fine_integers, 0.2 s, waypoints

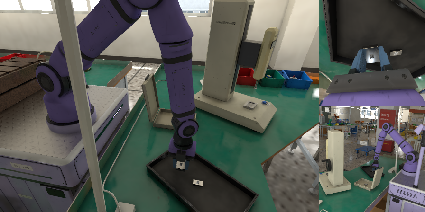R 700 -118 55, 0 0 -100, 100 -4 0, 34. Camera 719 -629 614, -17 84 -51, 98 20 0
69974,-11756,5512,22637,21769,-48,3419

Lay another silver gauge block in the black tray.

69978,-11729,2512,22731,21767,-181,0
